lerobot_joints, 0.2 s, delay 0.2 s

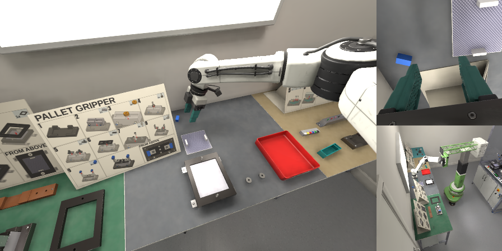R joints 41 87 -106 85 100 -63 -49, 926 -6 103, 0 26 -97, -100 0 0, 54. Torso joints 513. Base. Head -22 50. Camera 514 167 569, 59 -23 -77, -37 -93 0
{"j1.pos": 40.6, "j2.pos": 87.3, "j3.pos": -106.2, "j4.pos": 85.3, "j5.pos": 100.2, "j6.pos": -63.5, "j7.pos": -48.8, "grip.pos": 57, "t1.pos": 512.9, "forward.pos": 0.0, "left.pos": 0.0, "turn_left.pos": 0.0, "pan.pos": -21.6, "tilt.pos": 50.5}

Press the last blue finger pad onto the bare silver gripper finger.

{"j1.pos": 39.1, "j2.pos": 79.6, "j3.pos": -102.9, "j4.pos": 75.3, "j5.pos": 100.2, "j6.pos": -51.4, "j7.pos": -38.1, "grip.pos": 57, "t1.pos": 513.4, "forward.pos": 0.0, "left.pos": 0.0, "turn_left.pos": 0.0, "pan.pos": -21.7, "tilt.pos": 50.4}
